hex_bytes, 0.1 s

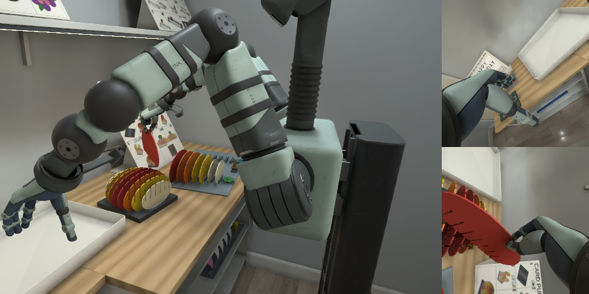R -269 333 1173, -17 94 29, -94 -6 -34, 0, tips 14 34 105, 15 44 106, 5 38 53, -8 36 47. L -279 309 453, 0 100 0, 96 0 -27, 81, tips 13 10 103, 18 -89 104, 3 -89 105, -11 -90 102. Base. Camera 607, 1 31 95, 100 -4 0

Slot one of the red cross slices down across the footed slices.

85D8947E475D8236A6FFF800800800800800800800800800800800800800800800800800800000800800800800800800800800800800800800800800800
